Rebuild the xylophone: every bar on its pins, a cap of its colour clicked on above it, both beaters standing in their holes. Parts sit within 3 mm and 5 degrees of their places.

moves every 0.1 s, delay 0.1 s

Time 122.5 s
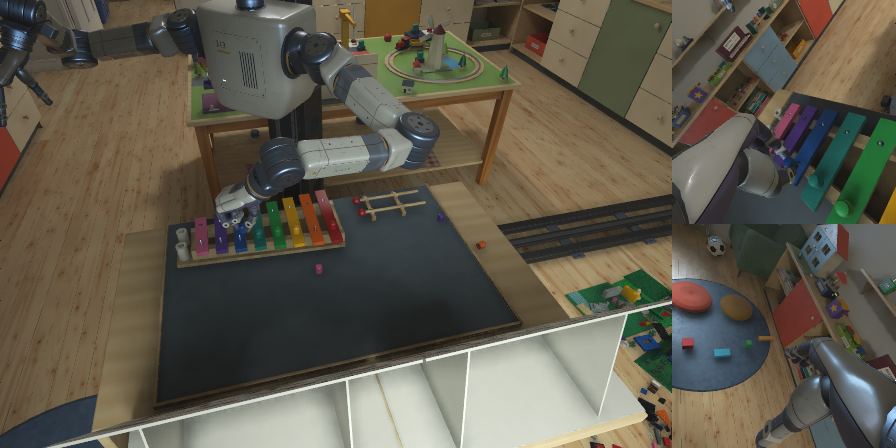C542 R311621485500600500453500412096t515488623i521606624m504606625r487607622l472604602e303616574 L443658424495600501597505474002t515465624i516440625m507455563r490459557l478459551e536624457

L496505501500501500500r499499499l500499500
hold
hold
hold
L500500500501500501500
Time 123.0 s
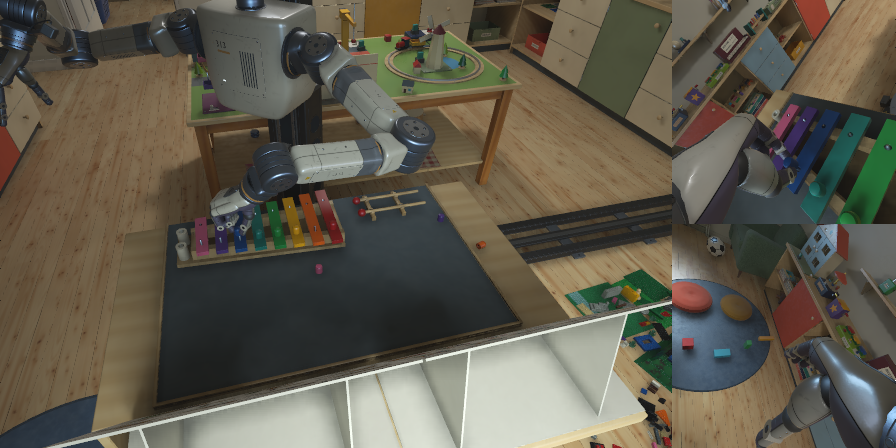C542 R311620485500600500453500412096t515488623i521606624m504606625r487607622l472604602e303616574 L441660425495600501596505473002t515465624i516440625m507455563r490458556l478458551e534626456

L501500499501500502500
L502500498502500504500
L503501498502500504500
L502502499502500503500
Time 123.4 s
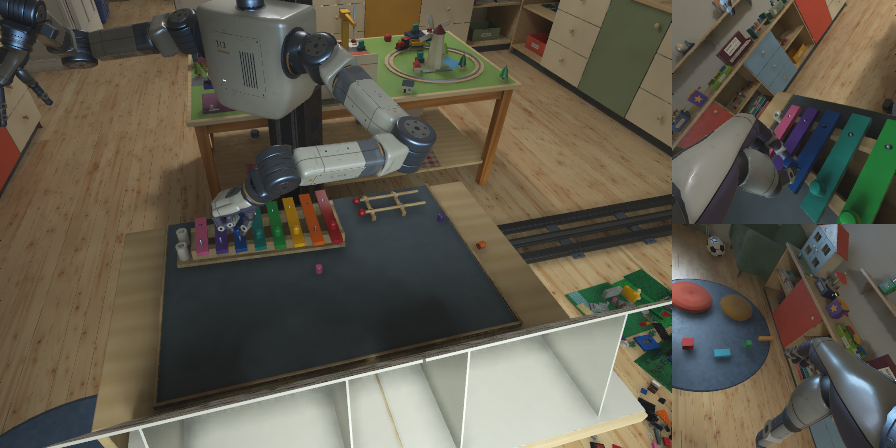C542 R311620485500600500453500412096t515488623i521606624m504606625r487607622l472604602e303616574 L441660424492600503596509473002t515465624i516440625m507455563r490458556l478458551e535626456

L501504500
L500505500
L500506500
L500506500
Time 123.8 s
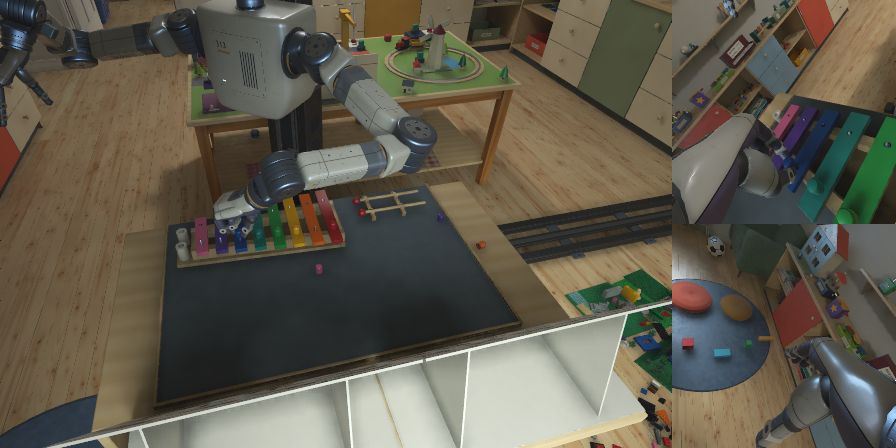C542 R311620485500600500453500412096t515488623i521606624m504606625r487607622l472604602e303616574 L441661424490599504596511473002t515465624i516440625m507455563r490458556l478458551e535627457

L500506500
L500504500
hold
hold
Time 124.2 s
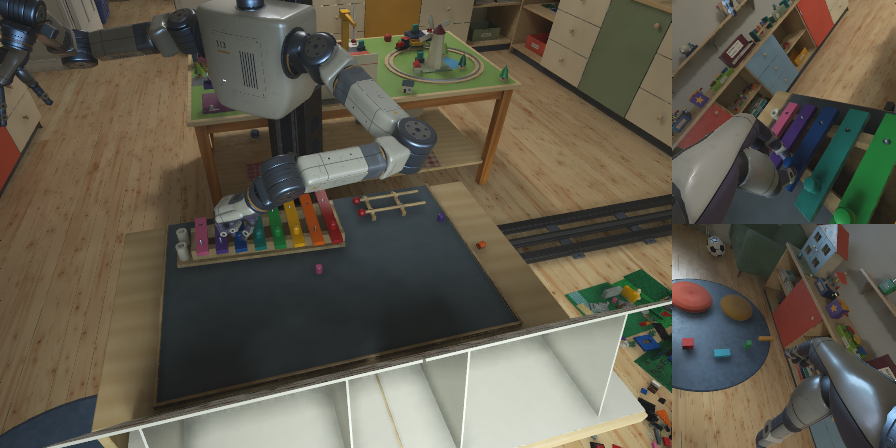C542 R311620485500600500453500412096t515488623i521606624m504606625r487607622l472604602e303616574 L441663424490599504596511473002t515465624i516440625m507455563r490458556l478458551e535628457

hold
Lt501492497i501509497
Lt501500500i500501500
Lt500502500i500498500
Lt500504500i500496500
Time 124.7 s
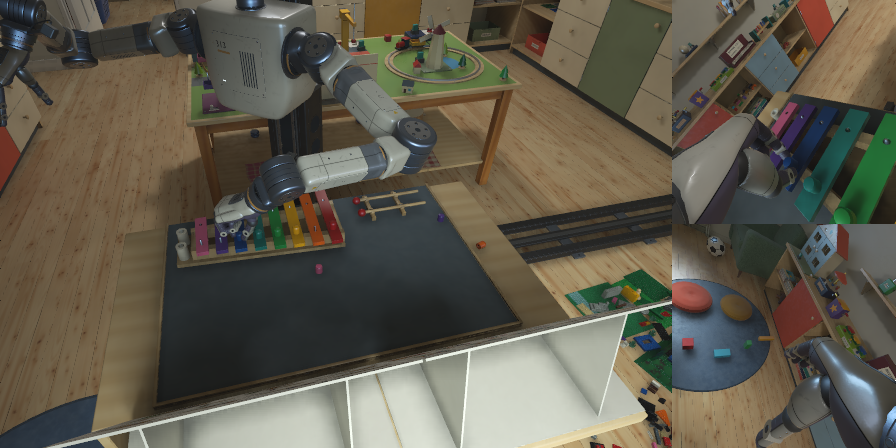C542 R311620485500600500453500412096t515488623i521606624m504606625r487607622l472604602e303616574 L441663424490599504596511473003t515466624i516440625m507455563r490458556l478458551e535628457

L500501500t500506500i500494500m500500502r500501502l500501501
Lt500506500i500494500m500503504r501503503l501502505
Lt500504500i500497500m500500505r500502506l500501503
Lm499500506r500501504l501502505
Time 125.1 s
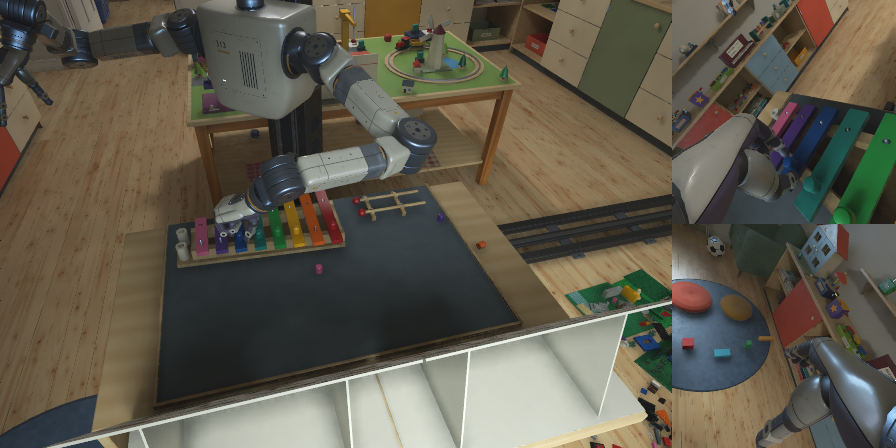C542 R311620485500600500453500412096t515488623i521606624m504606625r487607622l472604602e303616574 L441663424490599504596511473012t515472624i516434626m507456564r490459558l478459553e536628457

L500498500i499500500m499500506r500500503l501501504
L500495500m500501506r500500502
L500491500r500500502
L500489500r500500502l500500502
